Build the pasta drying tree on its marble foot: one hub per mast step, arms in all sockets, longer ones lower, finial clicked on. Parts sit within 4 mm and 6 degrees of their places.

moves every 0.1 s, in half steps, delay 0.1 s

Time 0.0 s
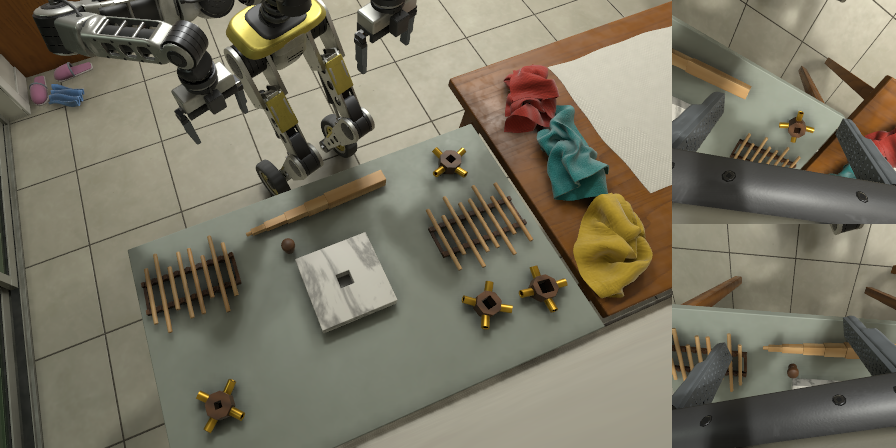C566 R430694394500600500577500563110e364651421 L517679425500600500577500563110e556634486

hold
B500500497
B501500488
B503500475
L498500499 B504500463
R498500499 B505500452
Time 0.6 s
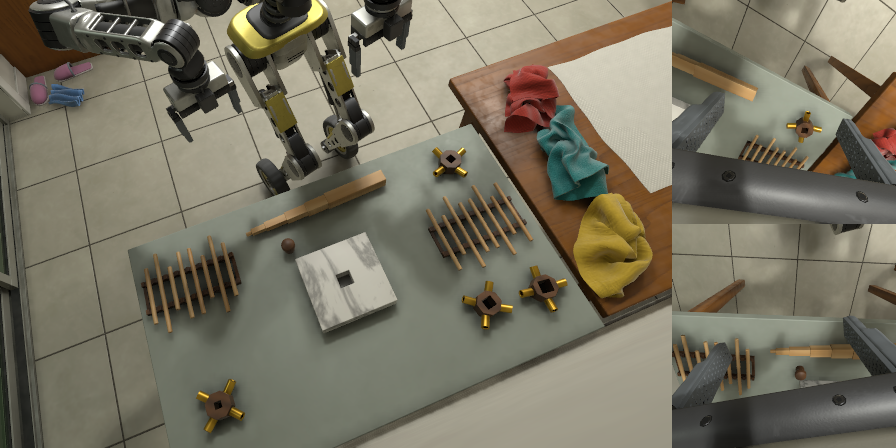C566 R426694395500600500580500561110e361651424 L515679423500600500580500560110e556634481

R497500501 B506500443
L498500499 B507499436
B508499431
B508500427
R499500502 B508500425
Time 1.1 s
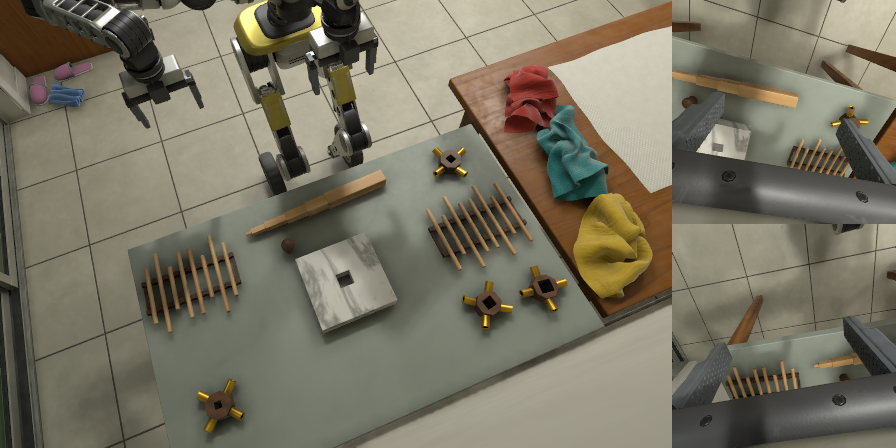C566 R401694403500600500592500539110e347650445 L493679408500600500592500539110e549634457

B508499425
B508499428
B507500433
B506500439
B505499447
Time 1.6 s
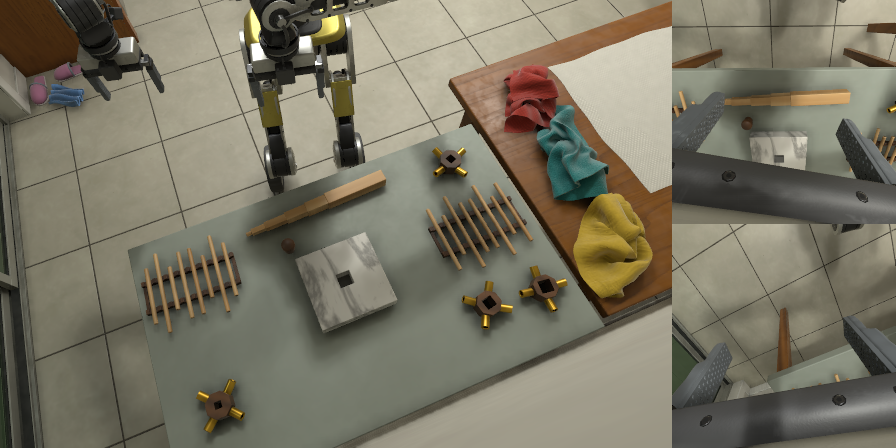C566 R379694418500600500599500514110e336650475 L470679399500600500599500514110e534634431

B505499457
R501500498 B504500469
L503500499 B502500481
B501500492
R501500498 L502500501 B507500502
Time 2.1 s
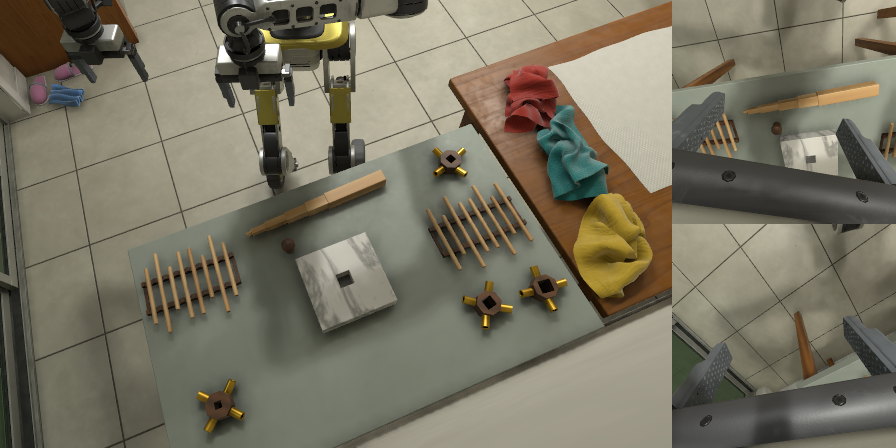C566 R368694429500600500600500499110e334650492 L455679397500600500600500499110e523634418

B520501508
B535501513
B547501517
B554500520
B558501521
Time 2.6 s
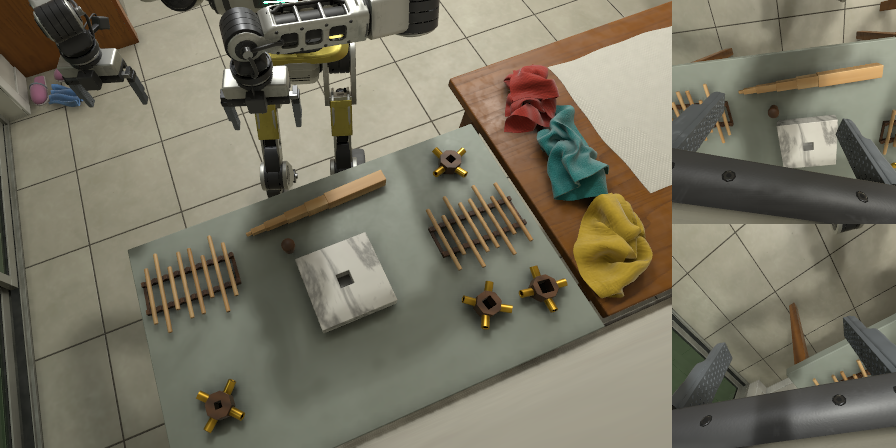C566 R372694408500600500600500504110e335651473 L460679380500600500600500504110e526634407

B559501521
B555501520
B547501518
B535501514
B522500508
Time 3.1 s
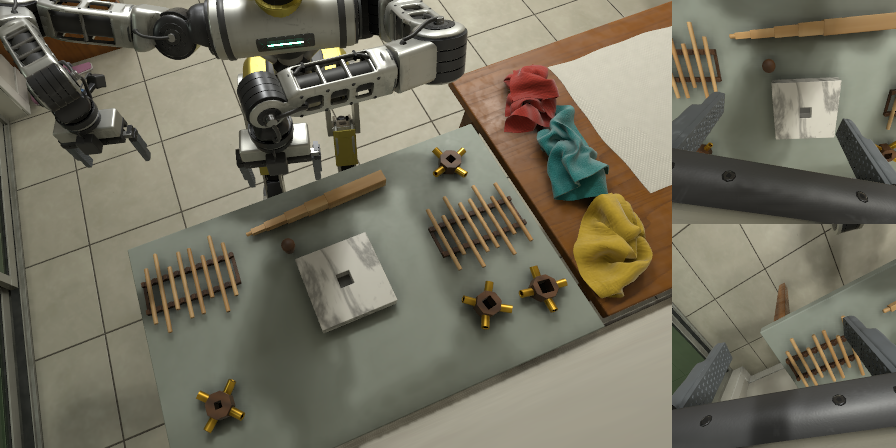C566 R380694371500600500599500511110e338651432 L470680350500600500599500511110e534634382

B509500503
hold
hold
hold
hold
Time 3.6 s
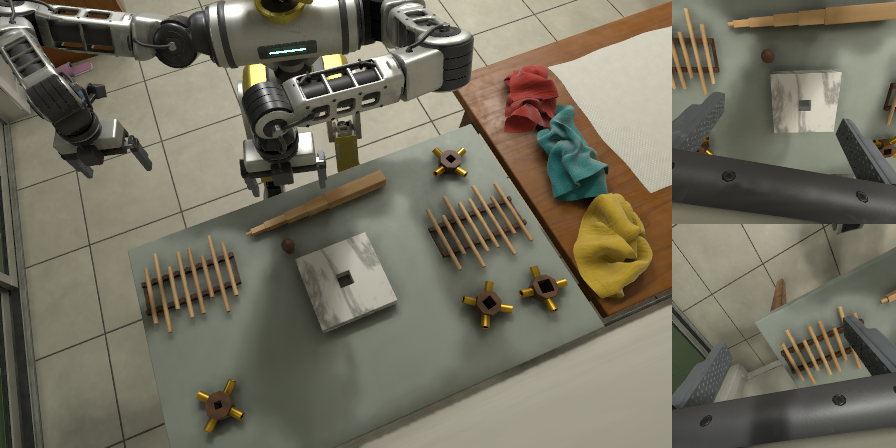C566 R381694367500600500599500512110e339651425 L471679347500600500599500512110e536634377

hold
hold
L505514503503508499500
L511530509507520497500
L515554517511534493500
L519574526517544492460
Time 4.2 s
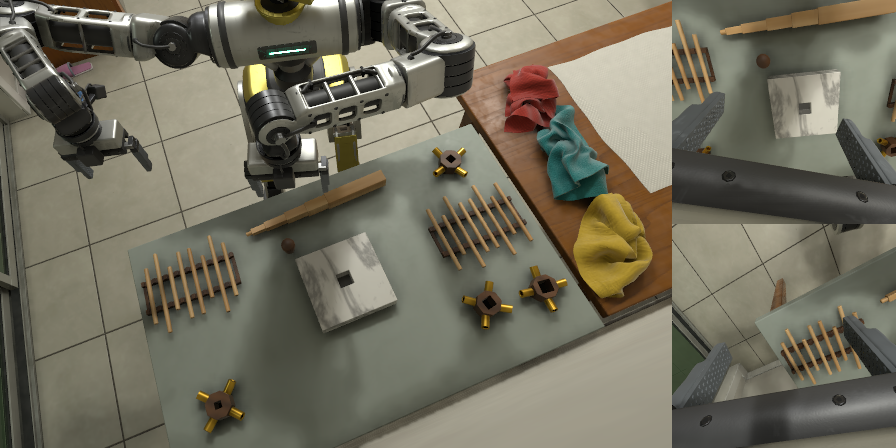C566 R381694367500600500599500512110e339651425 L473684348502600503600498502110e537636376

L519594538521554489460
L516606546524562489460e494554480
L514610553526566488481e484554480
L516608557526566485500
L519604559527564484500
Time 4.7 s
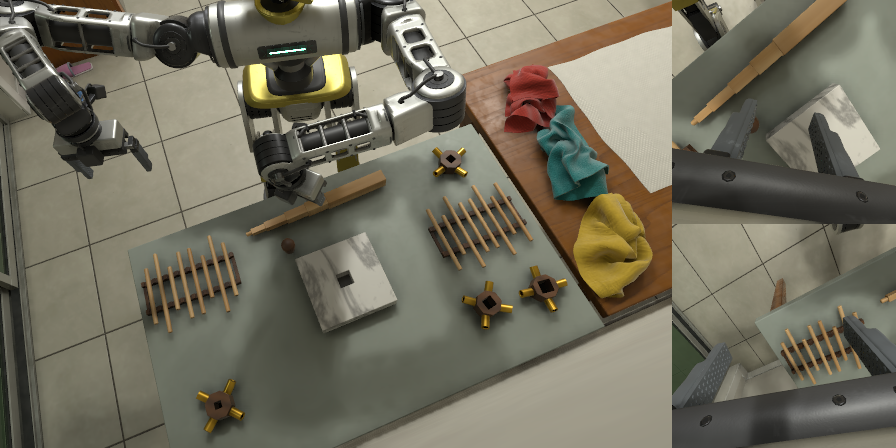C566 R381694367500600500599500512110e339651425 L477712360519596519585494447052e536650371

L521596561524564484500
L526578556521558485500
L527560550516546486500
L523542535510530492500
L518528521505516496500e496508500
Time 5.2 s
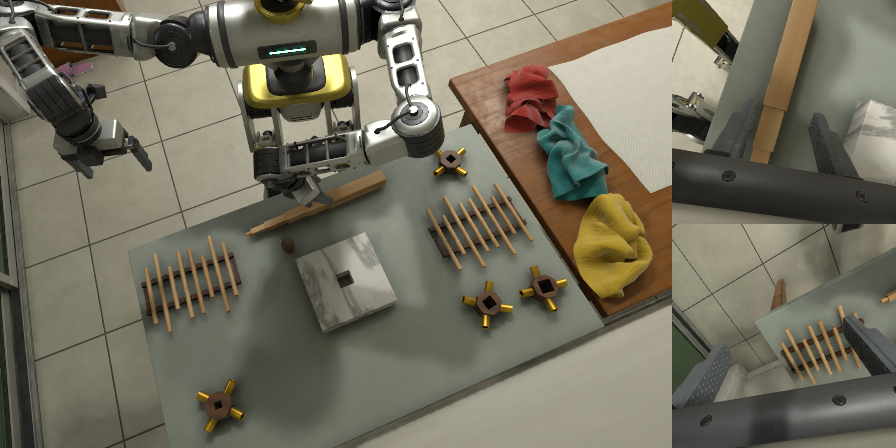C566 R381694367500600500599500512110e339651425 L483732374542588522548499412052e529664368

L511514509504508498500
L503504502501502498500
hold
hold
L503514502
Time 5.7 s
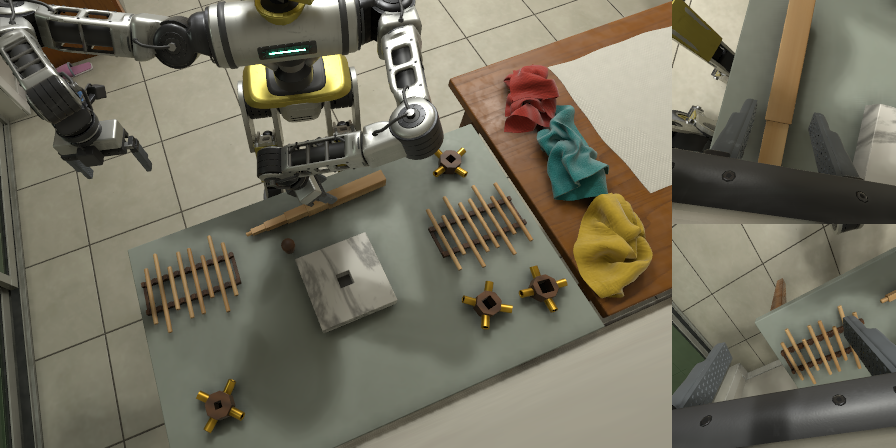C566 R381694367500600500599500512110e339651425 L486736377546587520541500409052e529666368

L507532504499500502500
L510542506
L513546506
L511542505
L510536504
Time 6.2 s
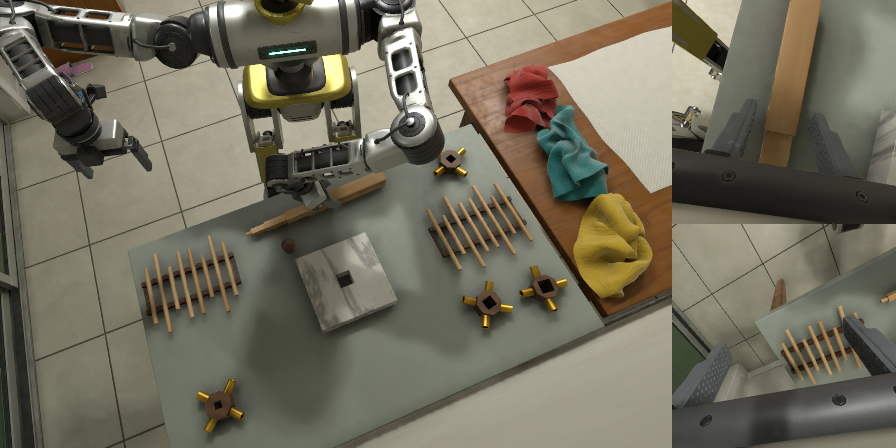C566 R381694367500600500599500512110e339651425 L488745378545587520541500409052e530670368

L507526504
L505518503
L502510501
hold
hold
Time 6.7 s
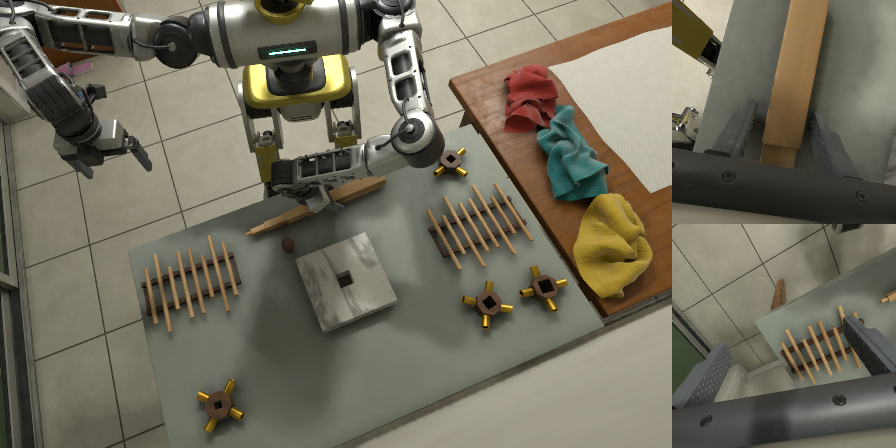C566 R381694367500600500599500512110e339651425 L489752379545587520541500409052e530674368

L500500500500500500460
L500500500500500500460
L500500500500500500460
hold
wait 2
L500480500
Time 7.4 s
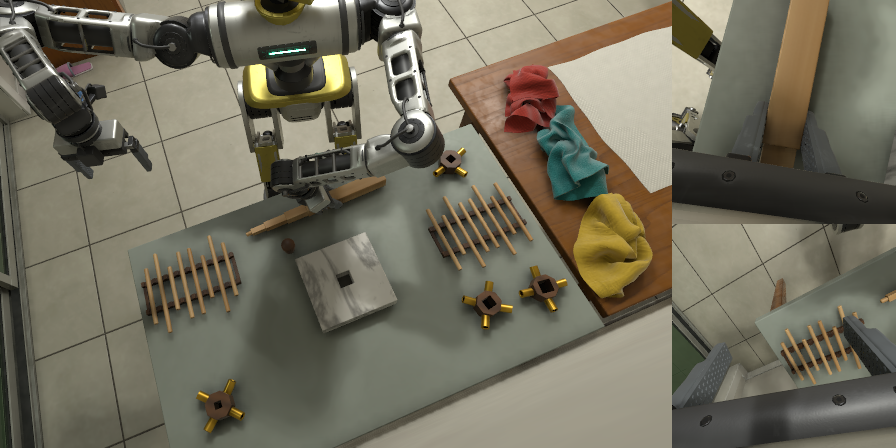C566 R381694367500600500599500512110e339651425 L489752379545587520541500409032e530674368

L500460500
L501450498497496501500
L502446494493490500500
L503446481478476501500e519452503
L504450467464460501500e520446506
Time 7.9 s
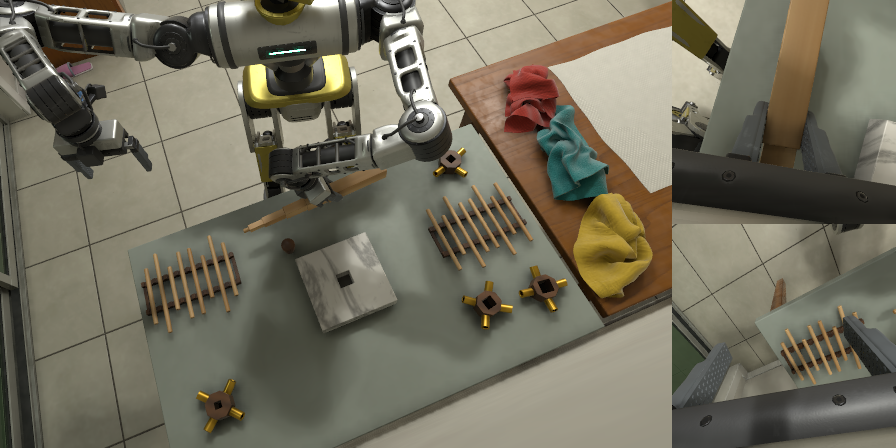C566 R381694367500600500599500512110e339651425 L490740378543588518547495412032e533668368

L503454454456448503500
L500452443452444505500
L495448433451444507500
L495446426448446507500
L494442416445448505500
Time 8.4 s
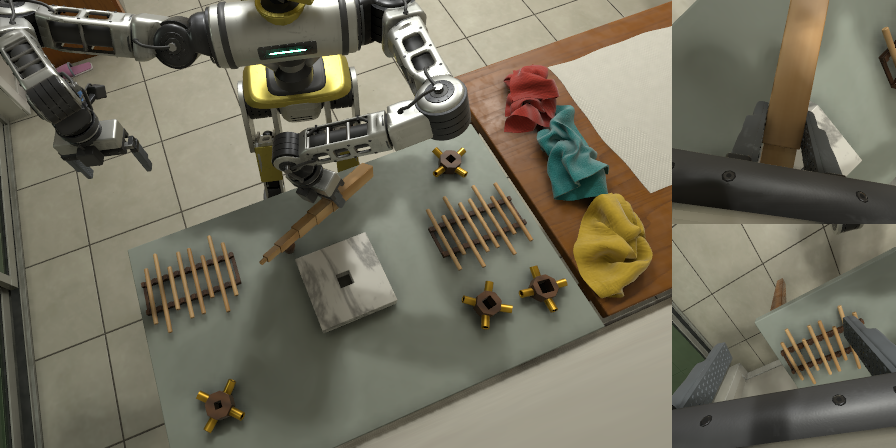C566 R381694367500600500599500512110e339651425 L490726363535594497583468454032e539655370

L492436408442452506500
L494434404437460505500e482452510
L500436403435466506500e484456511
L508444408430474510500e494468510
L515454420429482515500e508478510
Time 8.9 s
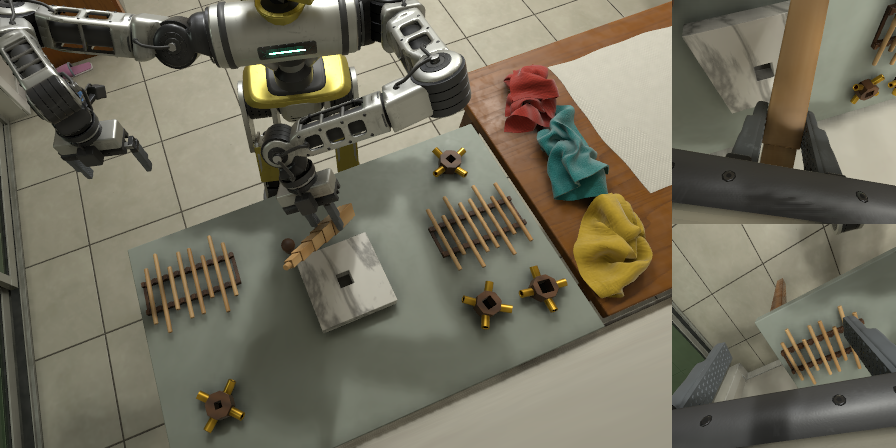C566 R381694367500600500599500512110e339651425 L489709337538583458593464512032e536643373

L522470436429486519500
L525484449434488522500
L521502466449492520500
L517516480464494515500
L509528494480498509500
